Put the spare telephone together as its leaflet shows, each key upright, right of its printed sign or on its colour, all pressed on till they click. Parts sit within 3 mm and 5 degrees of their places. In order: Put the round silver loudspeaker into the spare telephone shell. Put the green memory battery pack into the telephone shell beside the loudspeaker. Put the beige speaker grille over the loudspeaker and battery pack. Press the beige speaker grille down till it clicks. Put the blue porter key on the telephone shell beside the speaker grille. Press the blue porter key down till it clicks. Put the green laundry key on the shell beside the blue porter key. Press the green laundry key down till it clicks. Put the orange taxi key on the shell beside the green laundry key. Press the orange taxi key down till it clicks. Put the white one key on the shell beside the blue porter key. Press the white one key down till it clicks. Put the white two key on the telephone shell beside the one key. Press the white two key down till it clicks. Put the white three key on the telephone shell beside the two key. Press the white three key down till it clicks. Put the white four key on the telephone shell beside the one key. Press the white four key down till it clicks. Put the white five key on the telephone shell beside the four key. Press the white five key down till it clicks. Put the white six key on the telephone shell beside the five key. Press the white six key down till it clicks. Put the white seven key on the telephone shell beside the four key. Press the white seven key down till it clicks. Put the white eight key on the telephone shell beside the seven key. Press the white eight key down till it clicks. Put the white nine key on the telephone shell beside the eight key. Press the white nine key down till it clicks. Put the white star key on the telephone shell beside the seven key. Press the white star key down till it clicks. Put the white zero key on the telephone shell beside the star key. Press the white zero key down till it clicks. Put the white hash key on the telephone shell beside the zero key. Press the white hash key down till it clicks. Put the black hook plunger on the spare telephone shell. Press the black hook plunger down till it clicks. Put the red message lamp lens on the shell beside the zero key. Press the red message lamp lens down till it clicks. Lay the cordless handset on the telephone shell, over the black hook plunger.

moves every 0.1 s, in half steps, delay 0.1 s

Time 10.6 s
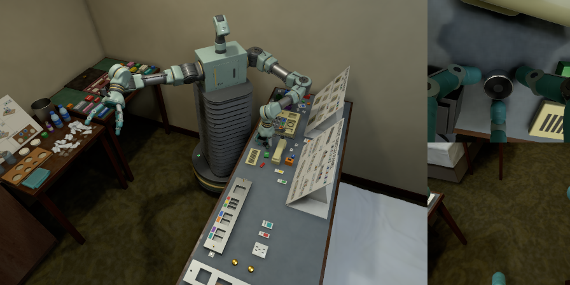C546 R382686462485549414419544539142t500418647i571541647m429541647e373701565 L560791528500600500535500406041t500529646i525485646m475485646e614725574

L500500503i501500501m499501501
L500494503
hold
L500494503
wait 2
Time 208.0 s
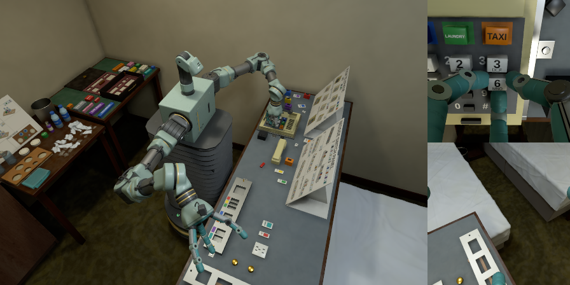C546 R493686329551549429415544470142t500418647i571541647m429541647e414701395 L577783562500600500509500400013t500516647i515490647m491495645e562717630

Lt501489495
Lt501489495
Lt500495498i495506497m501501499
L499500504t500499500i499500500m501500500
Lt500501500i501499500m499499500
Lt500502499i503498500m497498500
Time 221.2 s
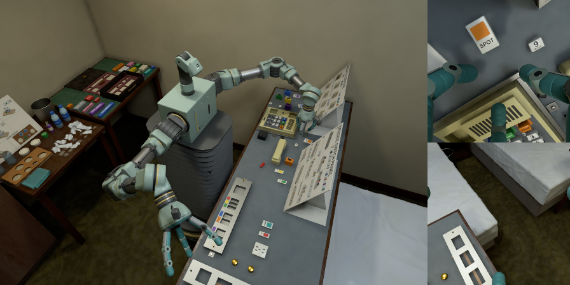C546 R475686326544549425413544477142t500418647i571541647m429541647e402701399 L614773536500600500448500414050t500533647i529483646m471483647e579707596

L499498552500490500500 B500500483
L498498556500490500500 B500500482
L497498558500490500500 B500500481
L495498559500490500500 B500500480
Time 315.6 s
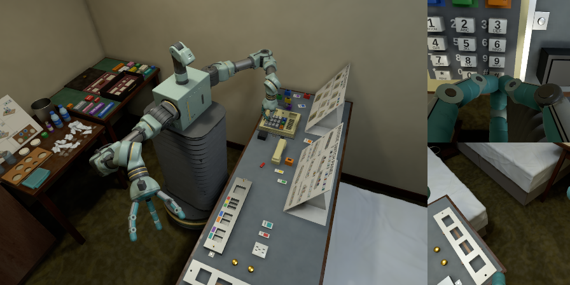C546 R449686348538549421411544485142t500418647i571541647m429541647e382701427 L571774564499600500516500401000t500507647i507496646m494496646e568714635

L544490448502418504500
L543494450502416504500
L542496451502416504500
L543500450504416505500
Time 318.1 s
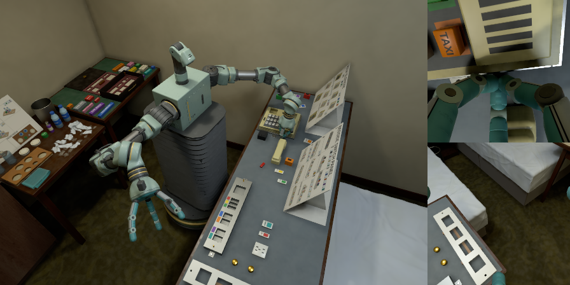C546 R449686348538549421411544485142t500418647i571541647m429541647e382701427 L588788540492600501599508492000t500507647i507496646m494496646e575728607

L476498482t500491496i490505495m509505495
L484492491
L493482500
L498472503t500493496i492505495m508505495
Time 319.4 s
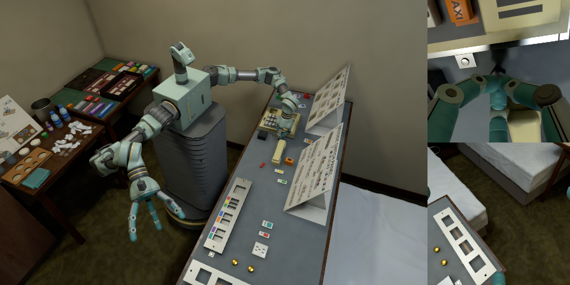C546 R449686348538549421411544485142t500418647i571541647m429541647e382701427 L584785537491600501599509491000t500507647i507496646m494496647e575726606

L492428501498540493500t500515500i511493501m488493501
L487450500496556489500t500511501i509495501m490495501
L487492500496566489500
L489532502497562490500t500501500
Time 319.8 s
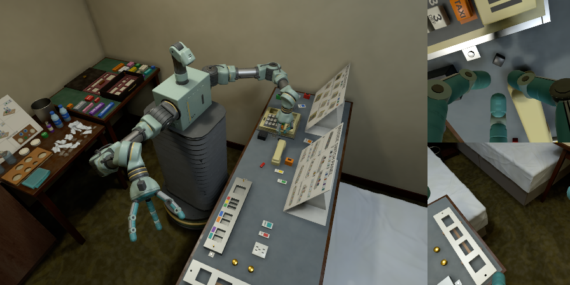C546 R449686348538549421411544485142t500418647i571541647m429541647e382701427 L583774537496600500595504468025t500521647i517490646m483490647e576719607

L493560502499548492500
L496558502499530494500
hold
hold
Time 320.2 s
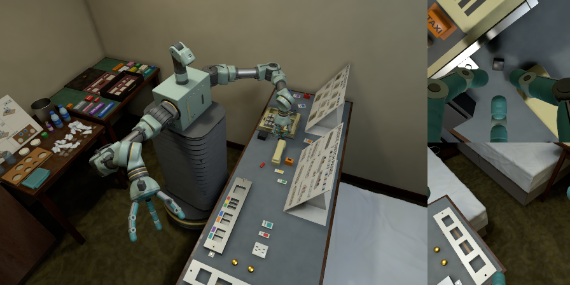C546 R449686348538549421411544485142t500418647i571541647m429541647e382701427 L583783537500600500583500445026t500521647i518489646m481490647e576722607

L499502502
hold
hold
L498516503499506502500
L496532505499512502500
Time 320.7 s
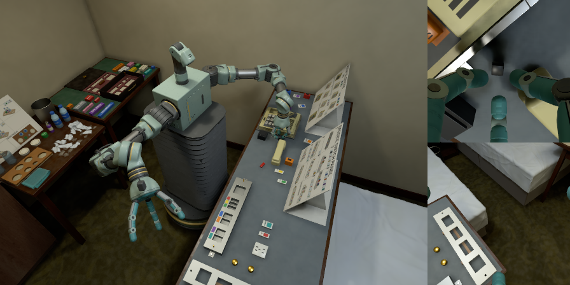C546 R449686348538549421411544485142t500418647i571541647m429541647e382701427 L583784536500600500583500444026t500521647i518489646m481490647e576723607

L496540505
L498534503
L500522503
L499514502
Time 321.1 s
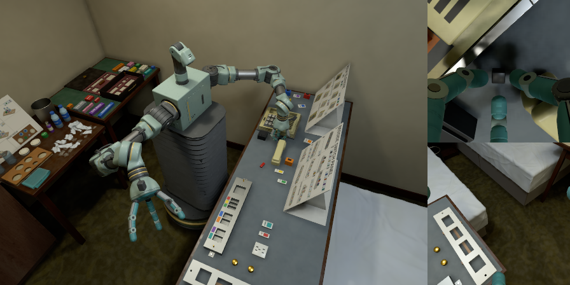C546 R449686348538549421411544485142t500418647i571541647m429541647e382701427 L582789537500600500580500440026t500521647i518489646m481490647e575726607

hold
hold
hold
hold
Lt500496500i497502500m504502500
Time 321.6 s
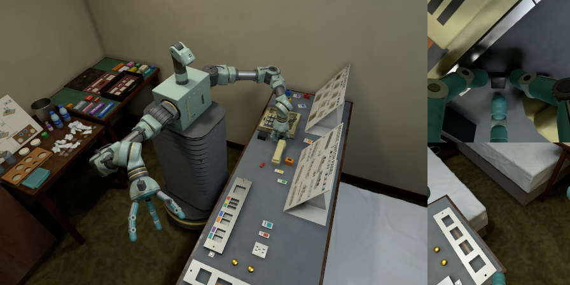C546 R449686348538549421411544485142t500418647i571541647m429541647e382701427 L582791537500600500580500440026t500521647i518489646m482490647e575727607

Lt500495500i496502500
Lt500495500m505502500
Lt500495500i496502500m505503500
Lt500495500i496503500m505503500
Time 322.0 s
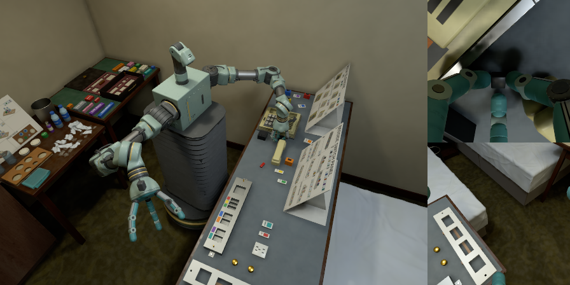C546 R449686348538549421411544485142t500418647i571541647m429541647e382701427 L582791536500600500580500439017t500516647i515491647m486492647e575727607

Lt500499500i500501500m505503500
Lt500501500m505503500
Lt500501499m505503499
Lm505503500
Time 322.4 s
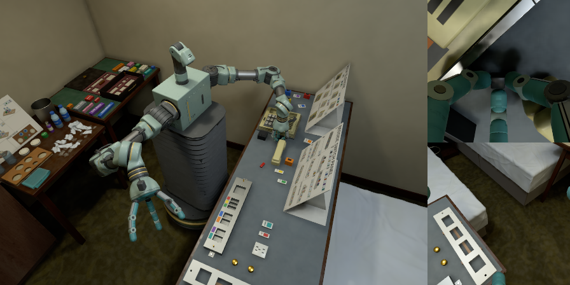C546 R449686348538549421411544485142t500418647i571541647m429541647e382701427 L582791537500600500580500440013t500516647i515491647m491495647e575727607

Lm505503500
Lt500497499i497502499m502501499
Lt500494498i493504497m505503496
L502500504t500491496i489506494m508505493
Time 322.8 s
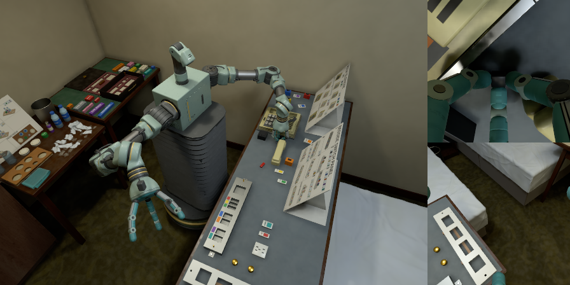C546 R449686348538549421411544485142t500418647i571541647m429541647e382701427 L582791536500600500580500439010t500516646i515492647m494496647e575727607

Lt500493497i491506495m507504495
Lt500493497i491506495
Lt500496498i494505497m503502498
hold
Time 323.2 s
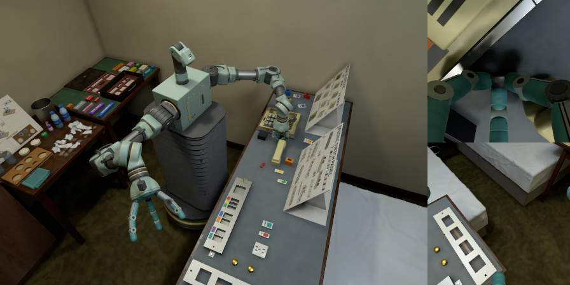C546 R449686348538549421411544485142t500418647i571541647m429541647e382701427 L582791537500600500580500440008t500515646i513492646m495497645e575727607

hold
L499486502
L499470502500502500500
L500438503
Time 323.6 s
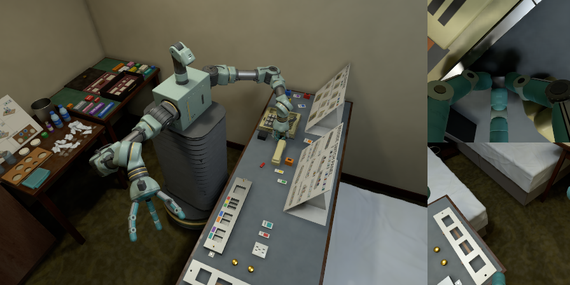C546 R449686348538549421411544485142t500418647i571541647m429541647e382701427 L582790537500600500580500440008t500515646i513492646m494497645e575727607

L502412511500506500500
L511406546500522500500
L521418586500540500500
L532444624500554500500
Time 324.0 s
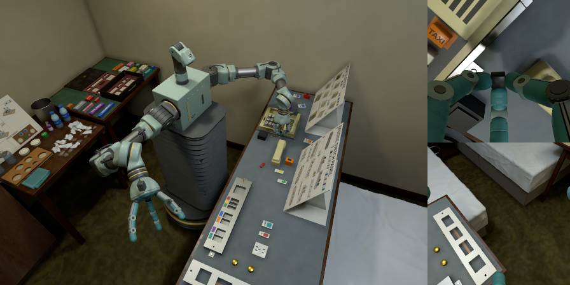C546 R449686348538549421411544485142t500418647i571541647m429541647e382701427 L583778540500600500575500434008t500515646i513492646m494497645e576720609

L536468645500560500500
L538486652500562500500t500495498i495506497m504501498
L537496653500562500500t500494498i494507497
L537504650500560500500t500493497i493507496m506502497
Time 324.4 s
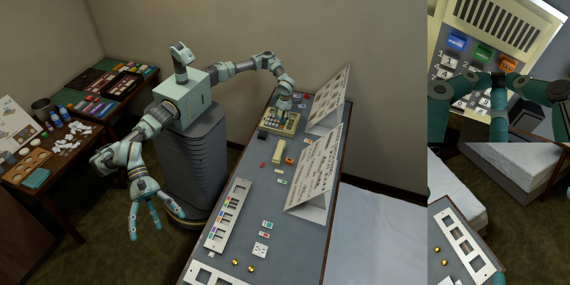C546 R449686348538549421411544485142t500418647i571541647m429541647e382701427 L589772563500600499550499413008t500515646i514492646m495497645e571713628

L536512645500558500500i491507495m506503497
L530530623502554501500
L523540595500546500500
L514536558501530498500i492506496m504502498
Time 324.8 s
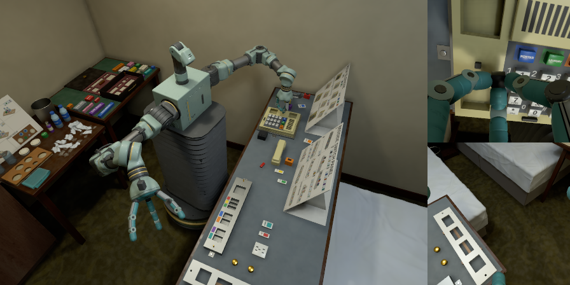C546 R449686348538549421411544485142t500418647i571541647m429541647e382701427 L595776587500600499516499401008t500515646i514492646m495497645e561714648

L507520528501516498500t500495498i494506497m502501499
hold
Li494506496
L499498502
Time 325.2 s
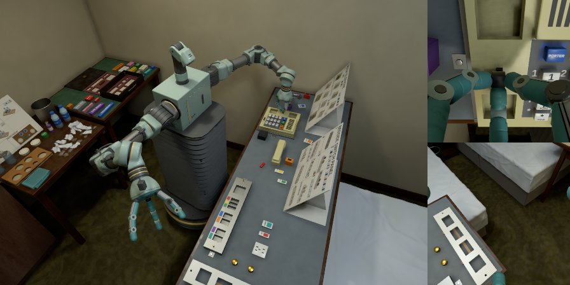C546 R449686348538549421411544485142t500418647i571541647m429541647e382700427 L596779590500600500509500400009t500515646i514492646m495497646e559715650

hold
L498498503500496500500
L494502501500490500500
L494506501500488500500
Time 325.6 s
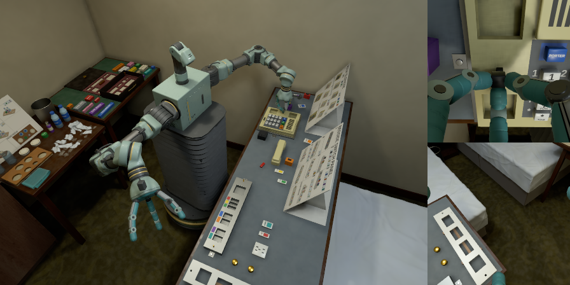C546 R449686348538549421411544485142t500418647i571541647m429541647e382701427 L596779590500600500511500401008t500515646i514492646m495497646e559715650

L496510499
L497510500
L499512502
L499512502
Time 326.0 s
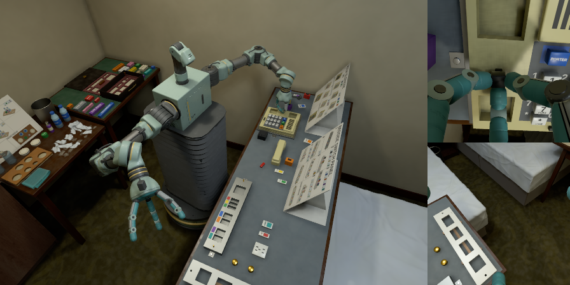C546 R449686348538549421411544485142t500418647i571541647m429541647e382701427 L596781590500600500515500401008t500515646i514492646m495497646e559716650

L499512502
L499508502
L499504502
hold
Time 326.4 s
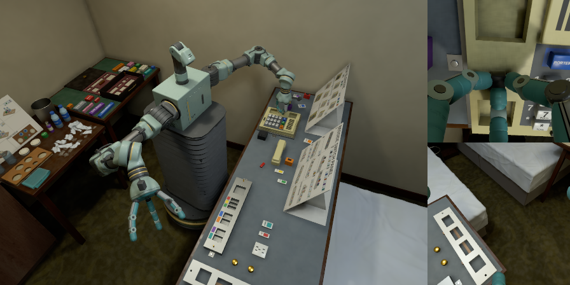C546 R449686348538549421411544485142t500418647i571541647m429541647e382701427 L596783590500600500515500401009t500515646i514492646m495497646e559716650

hold
Li493505497m501502499
hold
hold
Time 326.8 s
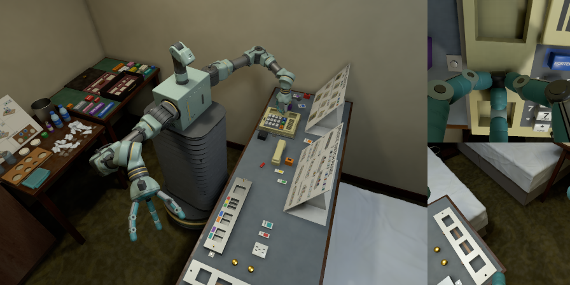C546 R449686348538549421411544485142t500418647i571541647m429541647e382701427 L596783590500600500515500401009t500515646i514492646m494497646e559716650

hold
hold
L496498502
hold
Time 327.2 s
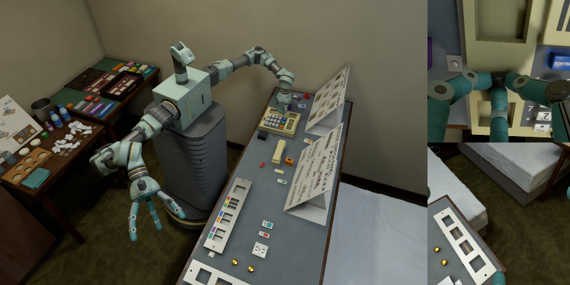C546 R449686348538549421411544485142t500418647i571541647m429541647e382701427 L596783590500600500515500401009t500515646i514492646m494497646e559716650

hold
hold
L499498502
Lt500496498i495505497m502501499
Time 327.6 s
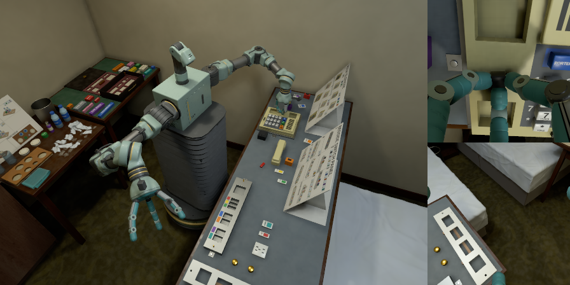C546 R449686348538549421411544485142t500418647i571541647m429541647e382701427 L596783590500600500515500401009t500515646i514492646m494497646e559716650

Lt500499499i498502499m501500500
Lt500501500i501500500m499500500
Lt500502500i502499500m498499500
Lt500503500i503498500m497498500
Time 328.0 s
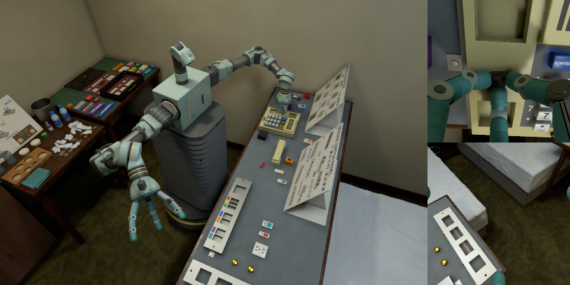C546 R449686348538549421411544485142t500418647i571541647m429541647e382701427 L595783590500600500515500401011t500516646i515491647m493497646e559716650

Lt500504500i503498500m496498500
Lt500503500m495497500
Lt500501500i500501500m493495500
L499494502t500499500i499501500m494496501
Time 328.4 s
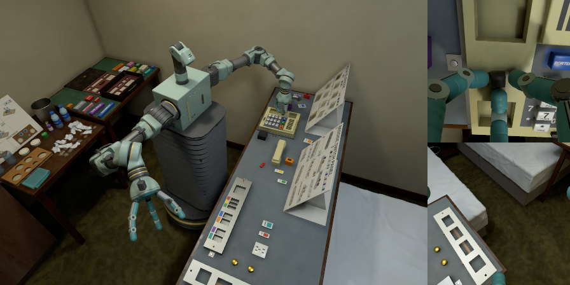C546 R449686348538549421411544485142t500418647i571541647m429541647e382701427 L595783590500600500515500401020t500520646i518490647m488493646e559716650

L499482502t500499500m495497501
L499472502
L499474502
L499482502
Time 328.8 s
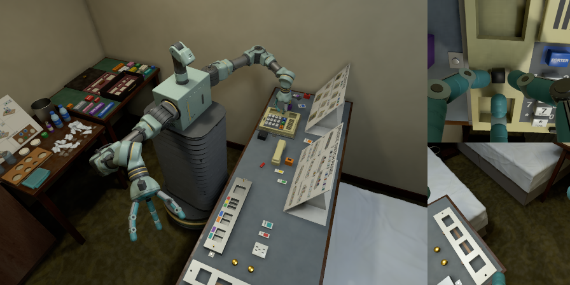C546 R449686348538549421411544485142t500418647i571541647m429541647e382701427 L595780590500600500515500401022t500519646i517491647m483491647e559715650

L499492502
hold
hold
L502498501t500496500i496502500m504502500
L504498501t500495500
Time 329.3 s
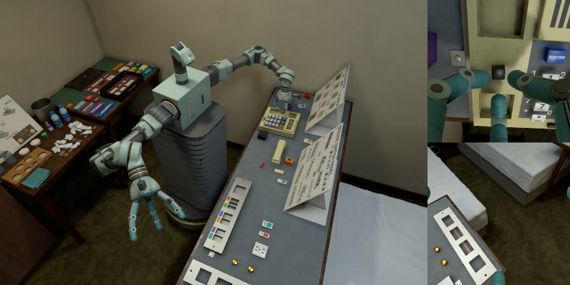C546 R449686348538549421411544485142t500418647i571541647m429541647e382701427 L596780590500600500515500401021t500518646i516491647m484491647e559715650

L507498498i496502500m505503500
L507496498t500495500i496503500m505503500
L507498498t500495500i496503500m505503500
L506498499t500495500i495503500m505503500
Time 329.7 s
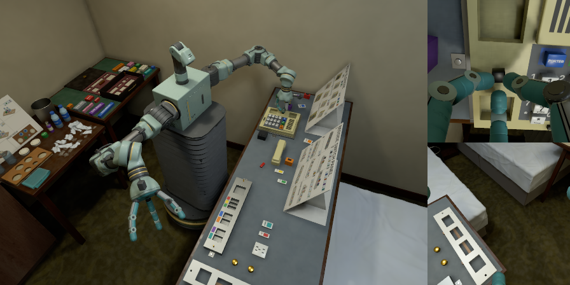C546 R449686348538549421411544485142t500418647i571541647m429541647e382701427 L597779589500600500515500401010t500513646i512493647m489494647e560715649

L506504499t500495500i495502500m505503500
L502508501t500495500i495502500m505503500
L502516501t500495500i495503499
L499520502t500497498i495503497m505503497
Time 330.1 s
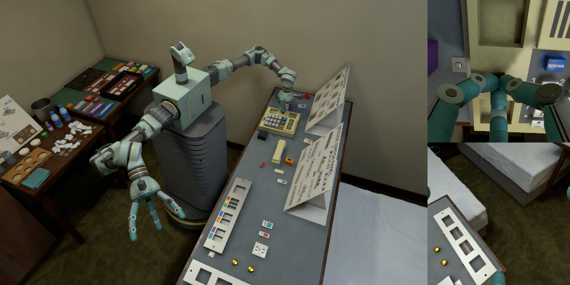C546 R449686348538549421411544485142t500418647i571541647m429541647e382700427 L598780589500600500515500401000t500508647i507496648m493496648e560715649

L499522502t500495497i493504496m507504496
L500518503t500494497i492505496m509505496
L500486503t500491496i488507494m512508494
L500460503
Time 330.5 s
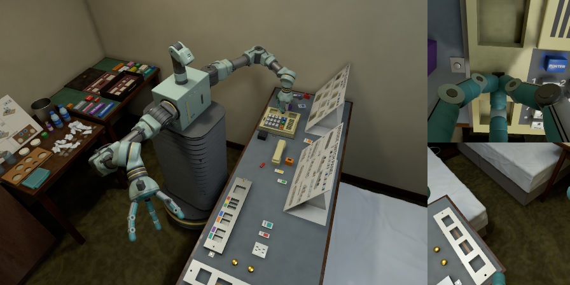C546 R449686348538549421411544485142t500418647i571541647m429541647e382700427 L597781589500600500515500401000t500507647i507497647m494496647e560716648

L500454503m512507493
hold
L496482502
hold
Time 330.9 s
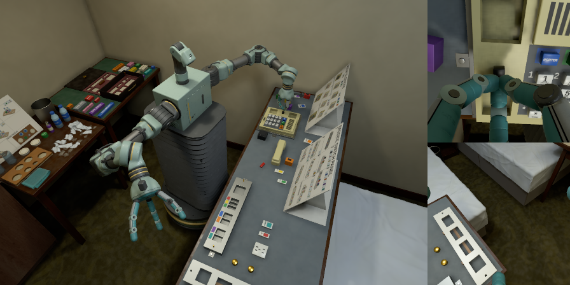C546 R449686348538549421411544485142t500418647i571541647m429541647e382701427 L598775589500600500515500401000t500507647i506497647m494497648e560714649

hold
Li488506493
Lt500495498i494503497m506504497
L495496496t500496498
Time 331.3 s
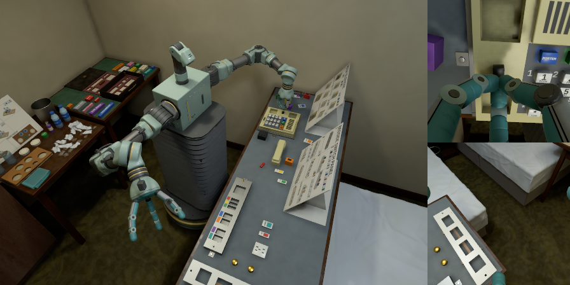C546 R449686348538549421411544485142t500418647i571541647m429541647e382701427 L598775589500600500515500401000t500507647i506497647m494497648e560714649

L481488466500504500500t500503499i501499498m499499498
L463480430500508500500t500516500i513492499m487492499
L445480391500512500500t500522499i521488499m479487499
L433486369500514500500t500521500i520489500m480488500
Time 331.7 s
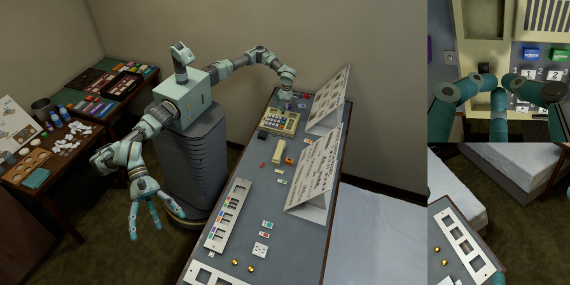C546 R449685348538549421411544485142t500418647i571541647m429541647e382701427 L593773580500600500511500401022t500521647i516491646m485491647e563713644

L426492356500514500500i512493500m487493500
L422496354499514502500e552496379
L421498353499514502500t500501500e547496368
L422498351497514500500
